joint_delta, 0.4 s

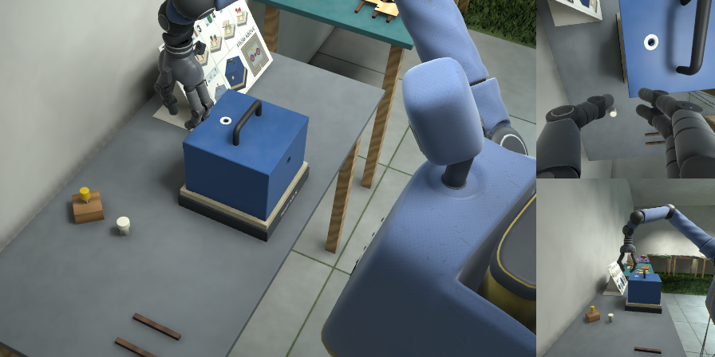R joints 133 14 -116 103 -67 38 -8, 696 42 1100, -1 0 -100, -100 -9 1, 38, tips 0 -31 176, 15 30 178, -15 29 178. Torso joints 571. Base. Camera -203 842 2164, 42 -54 -73, -75 -66 5

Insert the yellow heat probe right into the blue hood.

R445417489396513483548499t500500500i500499500m500499500 B500500500
